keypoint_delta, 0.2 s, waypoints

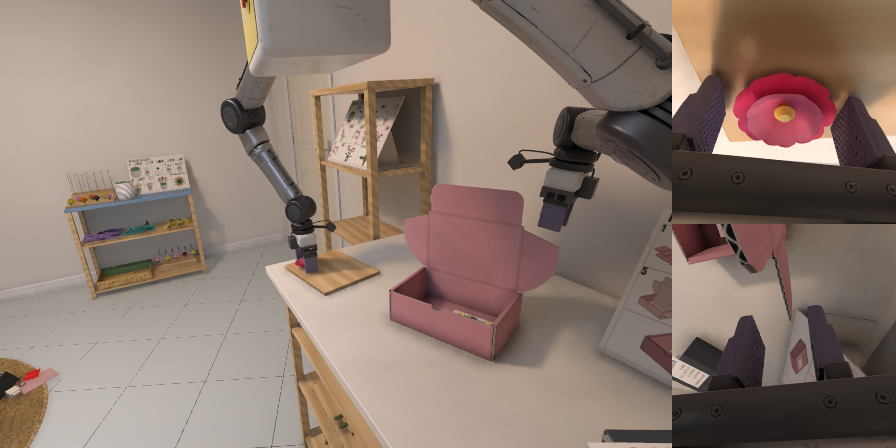R 407 241 668, -13 99 7, 69 4 73, 38. L -124 466 1047, 1 100 0, 36 0 -93, 90. Base. Camera 1293, -2 31 95, 100 7 0

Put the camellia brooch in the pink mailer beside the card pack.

R500500500 L499501500498500504502500496 B500500500
